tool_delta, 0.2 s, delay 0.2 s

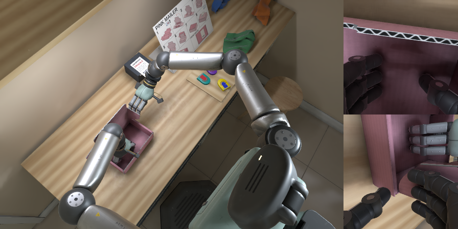R -115 1061 479, -40 71 -58, -39 -71 -59, 25, tips 0 -22 145, 23 17 146, 0 21 146, -23 20 147. L -175 1159 299, 1 100 1, -52 2 -85, 45, tips 0 32 144, 23 -31 146, 0 -31 146, -23 -31 146. Base. Camera 1999, 5 91 40, 100 -5 0

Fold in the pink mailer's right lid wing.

R505534535500501499500t500500500i500503501m500500500r500500500 L501501508500500500504t500502501i500499500m500498500r500499500 B500500500
